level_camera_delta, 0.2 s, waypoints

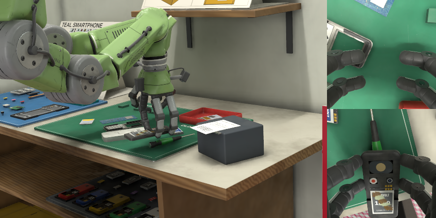R -37 372 1309, 0 100 0, 43 0 -90, 44, tips 18 -30 146, 18 29 146, -18 30 146, -18 -30 146. L -64 378 1545, -18 97 18, 69 0 72, 38, tips 18 27 130, 18 -27 130, -18 -27 130, -18 27 130. Base. Camera 1245, -2 24 97, 100 7 0

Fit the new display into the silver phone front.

R500500500500500500485t500514497i500481494m500479494r500519495 L470500508499460500501i500500500m500500500r500500500 B500500500
